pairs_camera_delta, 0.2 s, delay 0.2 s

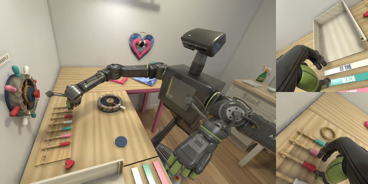R -412 109 750, -30 84 46, -34 -54 77, 28, tips 15 25 125, 24 68 126, 6 68 125, -10 40 67, -22 39 60. L 122 233 386, -15 84 52, 80 -20 56, 28, tips 15 -25 124, 23 -69 125, 6 -68 125, -10 -40 66, -21 -39 60. Base. Camera 609, 15 -84 -52

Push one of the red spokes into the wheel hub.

R: position x=-14 y=+31 z=+14 rotation rx=-0.5 ry=-0.3 rz=+0.3 grip=-1 thumb thumb_x=+0 thumb_y=+0 thumb_z=+0 index index_x=+0 index_y=-1 index_z=+0 middle middle_x=+0 middle_y=+0 middle_z=+0 ring ring_x=+0 ring_y=+0 ring_z=+0 little little_x=+1 little_y=+0 little_z=+0 | L: position x=+0 y=+0 z=+0 rotation rx=+0.1 ry=+0.0 rz=+0.0 grip=+1 thumb thumb_x=+0 thumb_y=+0 thumb_z=+0 index index_x=+0 index_y=+0 index_z=+0 ring ring_x=+0 ring_y=+0 ring_z=+0 little little_x=+0 little_y=+0 little_z=+0 | base forward=+0 left=+0 turn_left=+0.0
